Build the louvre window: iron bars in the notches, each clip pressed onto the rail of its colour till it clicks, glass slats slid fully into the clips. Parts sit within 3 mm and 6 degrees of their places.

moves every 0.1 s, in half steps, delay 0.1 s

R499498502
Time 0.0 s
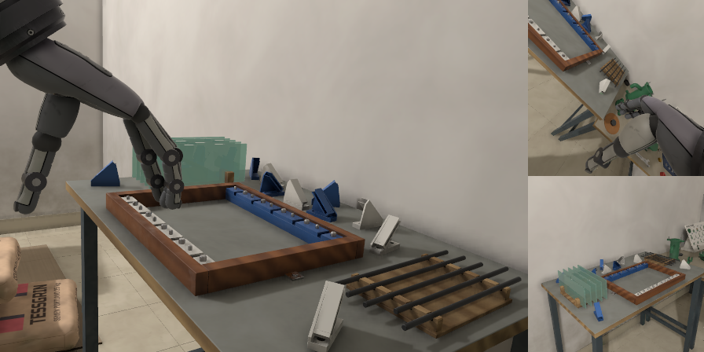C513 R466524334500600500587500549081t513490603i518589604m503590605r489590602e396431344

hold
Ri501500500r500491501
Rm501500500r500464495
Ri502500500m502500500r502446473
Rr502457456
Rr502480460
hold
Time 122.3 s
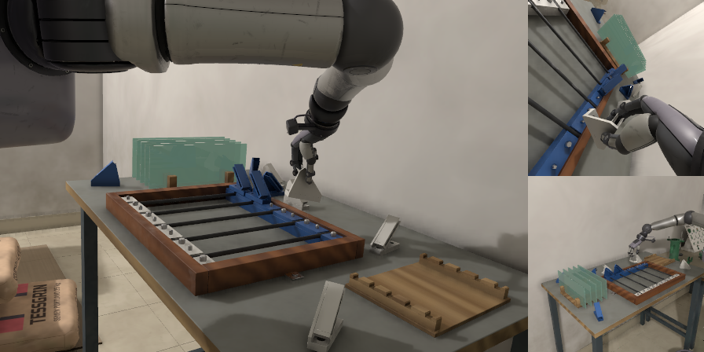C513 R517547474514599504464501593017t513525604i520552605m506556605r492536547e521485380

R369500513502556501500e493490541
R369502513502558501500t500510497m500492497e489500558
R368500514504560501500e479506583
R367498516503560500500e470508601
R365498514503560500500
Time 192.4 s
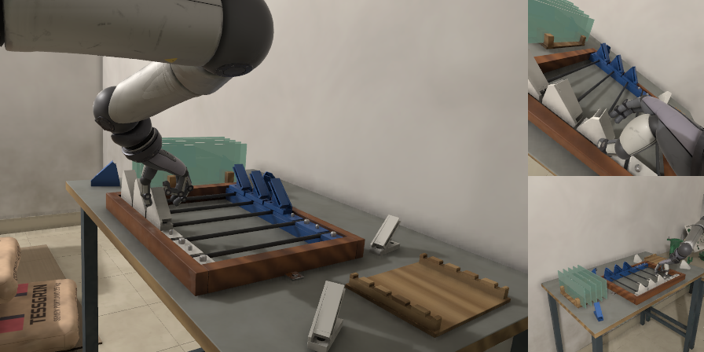C513 R454557448484596524584500555037t512515604i520564605m505565605r492534555e486488370

R506496489517498511500
R512496492515498510500
R521498499512500510500
R528504507509500508500
R529510515
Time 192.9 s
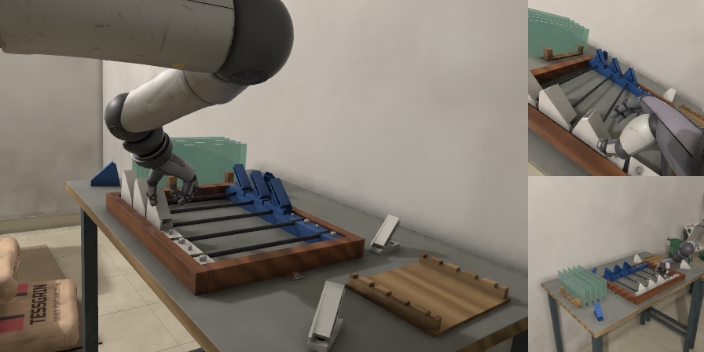C513 R457556447476591534583500556037t512515604i520564605m505565605r492534555e490490362

R523518516
R509524515
R498528512
R492534509
R491540511t501502501
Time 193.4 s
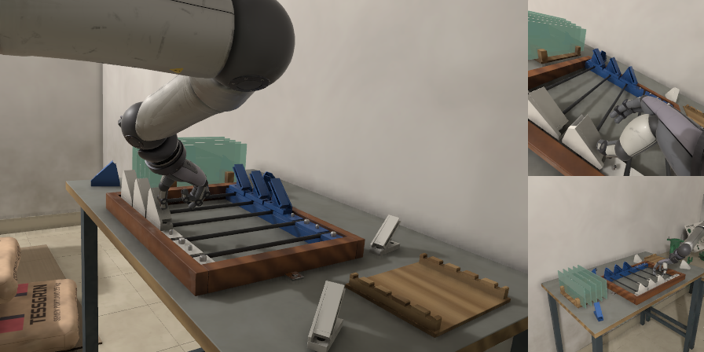C513 R461559449475590536583501556039t512513604i520564605m505565605r492534555e491492362

R490540512
R490540512
R490540512
R491532511t501503501
R495518506t501503502
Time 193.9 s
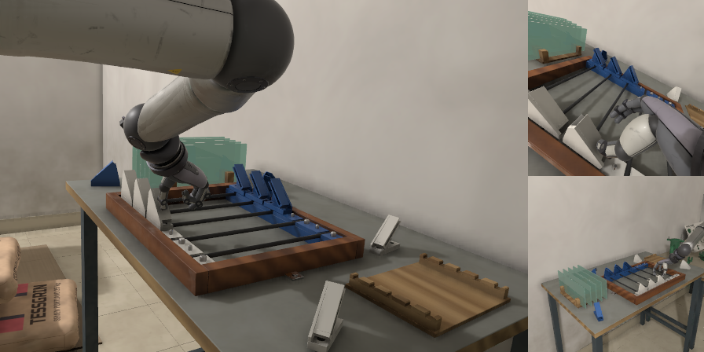C513 R461559449473589536582502557040t512512604i520564605m505565605r492534555e491492362

R496504502
R498488499t502503502
R501480496t502503501
R501476496
R502480494t500500499
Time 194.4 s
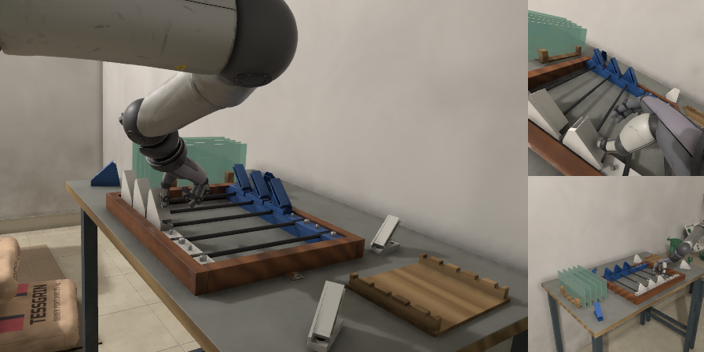C513 R461556449475590535583501556036t513516606i520564605m505565605r492534555e491490360

R501488496501500498500t499498499
R498494499
hold
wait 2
R510486485498506499500
R525476466496514499500
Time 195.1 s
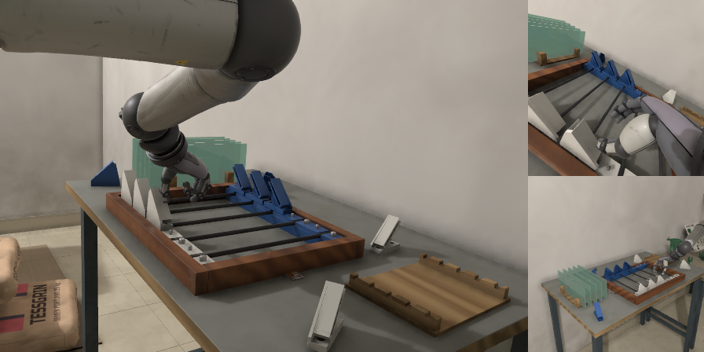C513 R462555448475590536583500556038t513514605i520564605m505565605r492534555e492489360

R549472439493526499500
R565480416488536498500e526488433
R576486402486542499500
R580490398486544499500
R583492397486544499500
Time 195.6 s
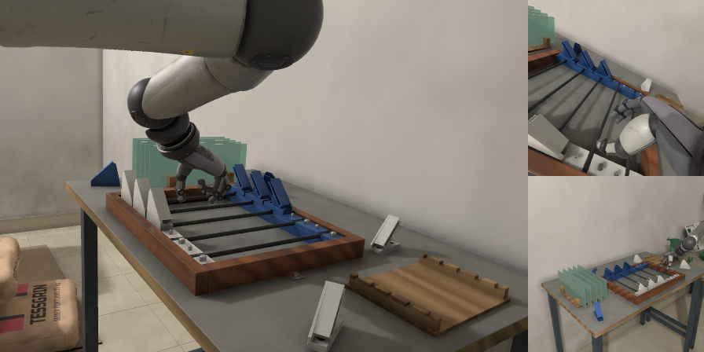C513 R473551434483592534592503538038t513514605i520564605m505565605r492534555e496486349

R584494396486544499500
R584494396486544499500
R583494394484544497500e504506418
R583494397484544497500
R583494397486546499500
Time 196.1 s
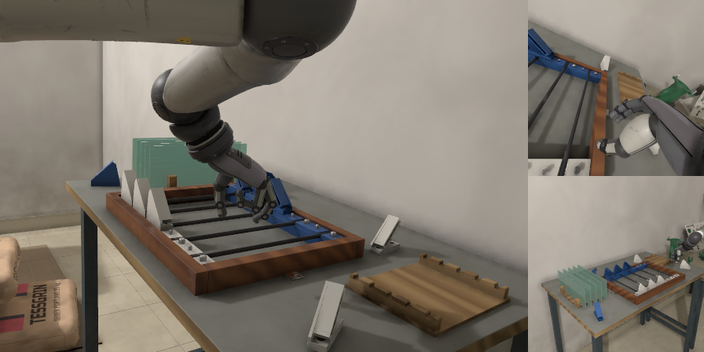C513 R492549411494596528600505505038t513514605i520564605m505565605r492534555e499484330

R583494397486544499500
R582494399486544499500
R574498408487540497500
R565502419488536498500
R556508434490530497500
